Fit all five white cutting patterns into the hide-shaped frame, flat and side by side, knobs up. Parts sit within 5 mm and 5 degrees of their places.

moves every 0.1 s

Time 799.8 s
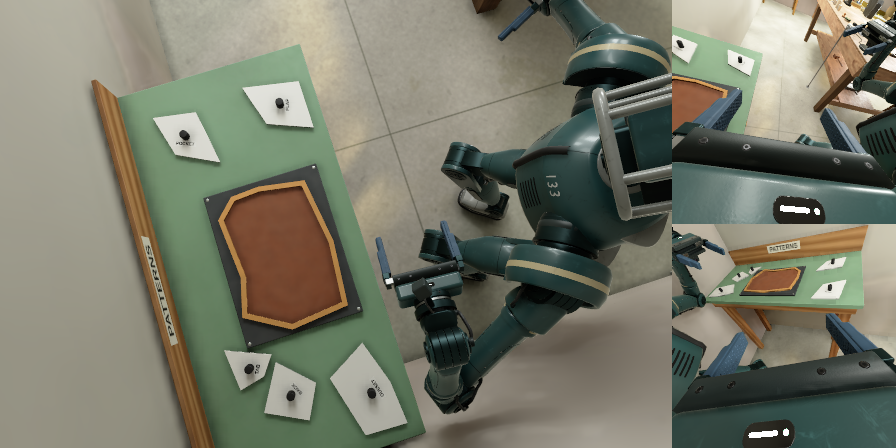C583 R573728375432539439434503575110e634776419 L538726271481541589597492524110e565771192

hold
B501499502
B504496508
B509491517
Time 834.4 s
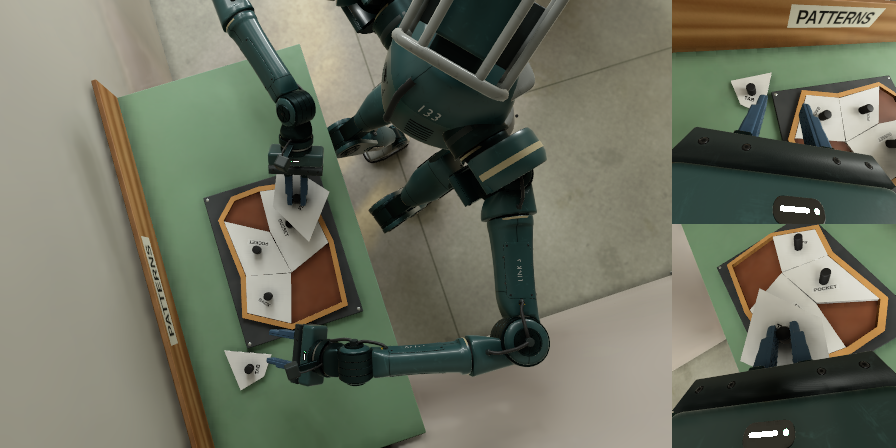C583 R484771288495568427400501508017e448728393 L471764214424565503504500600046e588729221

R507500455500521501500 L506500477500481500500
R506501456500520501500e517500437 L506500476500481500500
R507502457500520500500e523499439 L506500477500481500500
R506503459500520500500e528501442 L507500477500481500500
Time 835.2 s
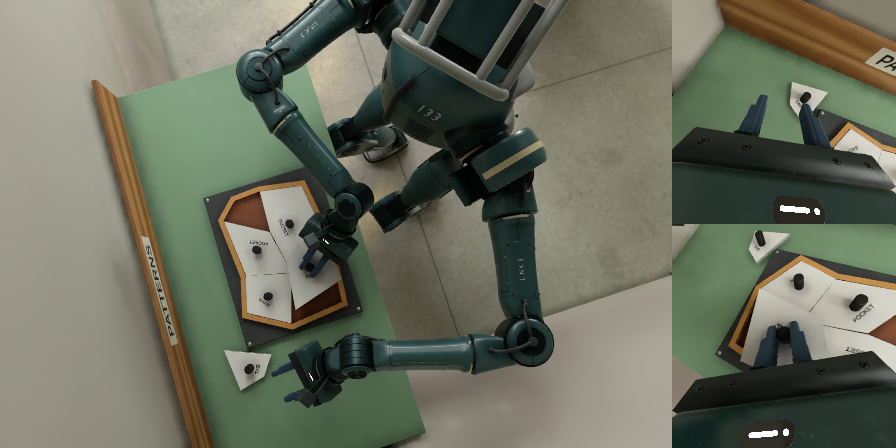C583 R489773254456568441420500560017e470731343 L476764195433565464453501588046e588727222

R504514477501513501500 L507500477500480500500
R502514486501508500500 L507500477500481500500e489496500
R500513492500505500500 L507500477500481500500e487496500
R499509497 L507500477500481500500e487495501
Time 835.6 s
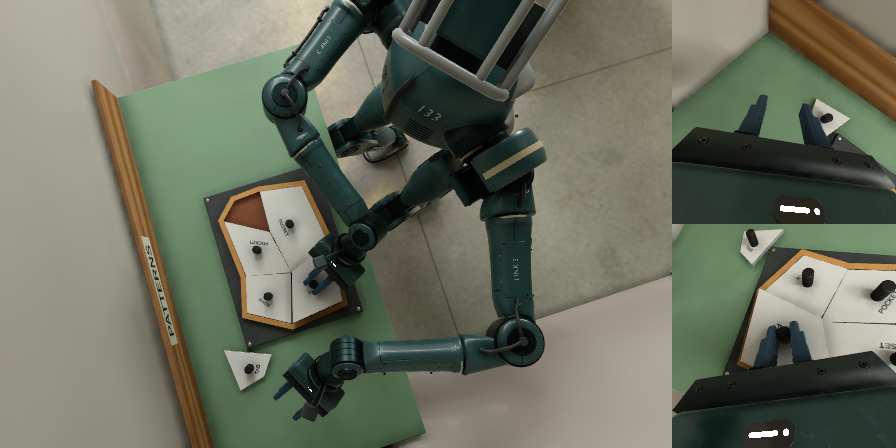C583 R491779245446568450431499573017e480734335 L479764184446565446430500571046e583726222

R500505499 L507501478500482500500e485497501
L506500481500484500500
L505500485500487500500
L504500489499490499500
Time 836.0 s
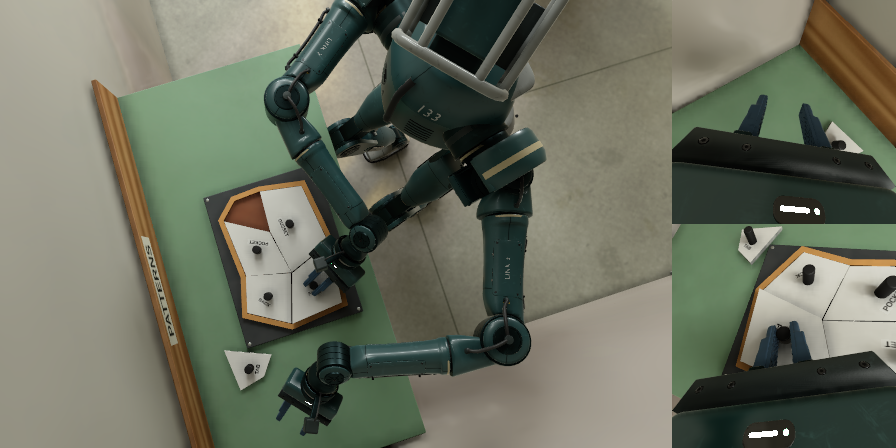C583 R491780244446568450432499573017e480735334 L482764176461565434414500551046e577725222

L503500492499493499500
hold
hold
hold
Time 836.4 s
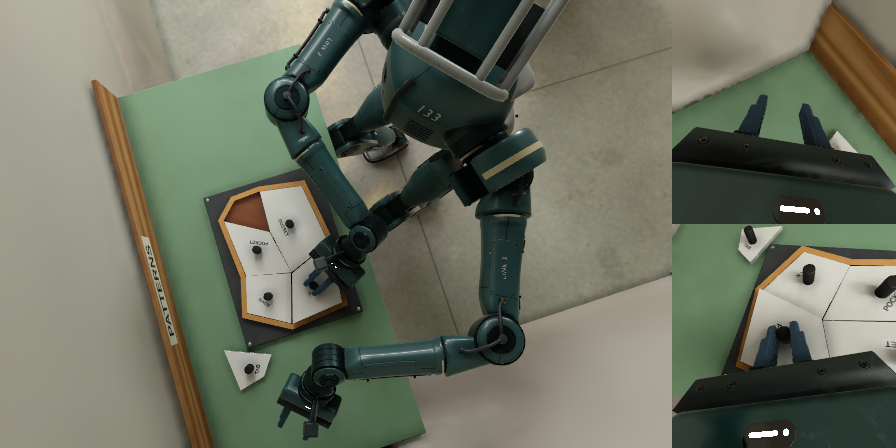C583 R491780244446568450432499573017e480735334 L483764173467564431410501543046e575725222

R499500501499500501500
R498500501
R499502500
R499505500
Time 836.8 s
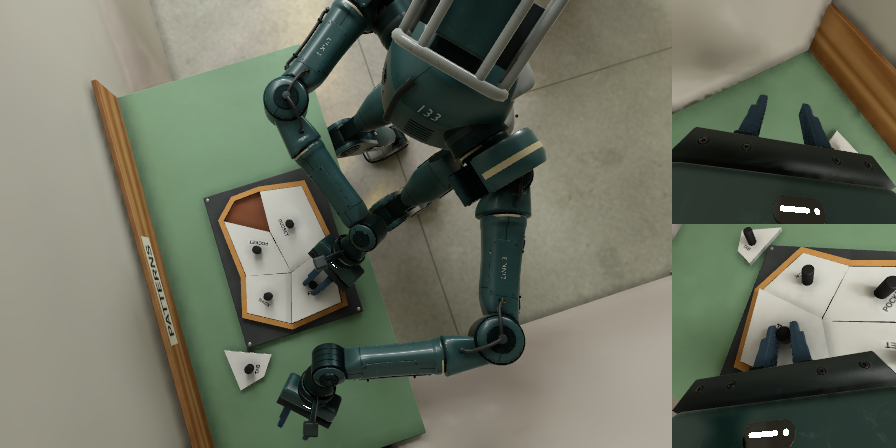C583 R490781245445567450432499573017e480735335 L483764173467564431410501544046e575725222

R500506500
R500505500
R500503500
hold
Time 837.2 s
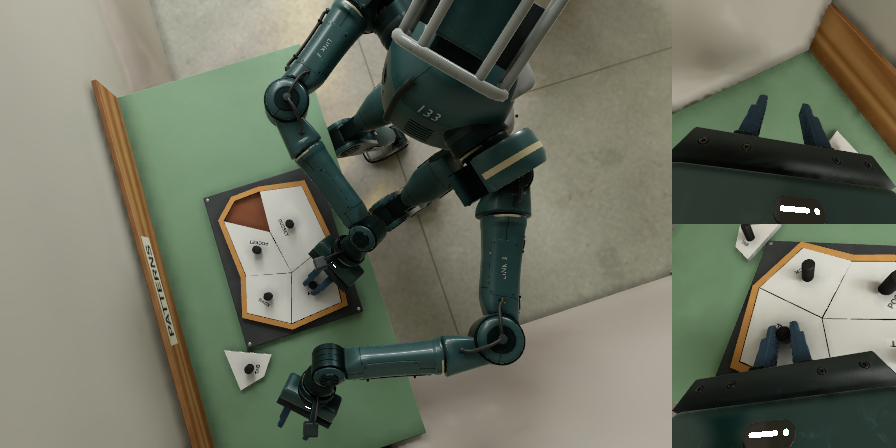C583 R490783244445567450432499573017e480736335 L483764173467564431410501544046e575725222

R500500500
hold
hold
R500501500500500500528
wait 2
